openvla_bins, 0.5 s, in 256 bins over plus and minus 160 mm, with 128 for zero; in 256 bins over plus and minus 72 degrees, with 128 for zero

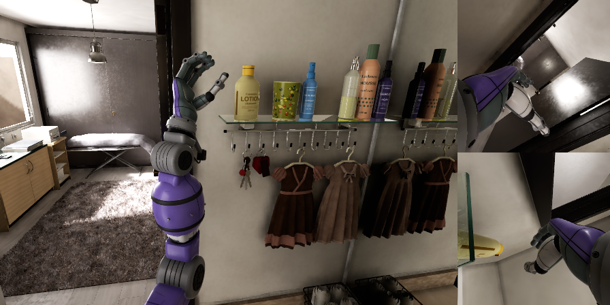R -30 -187 554, 74 -67 -11, -57 -70 42, 42, tips 15 18 124, 21 75 125, 4 75 125, -12 76 122. L -655 82 412, 76 -7 64, 64 25 -73, 96, tips 15 12 123, 21 -106 124, 4 -106 125, -13 -107 122. Camera 1726, 3 -96 -29

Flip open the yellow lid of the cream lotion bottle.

160 115 147 103 89 142 113 128 128 128 128 128 128 128 128 128 128 128 128 128 128 128 128 128 128 255 128 128 128 128 128 128 128 128 128 128 128 128
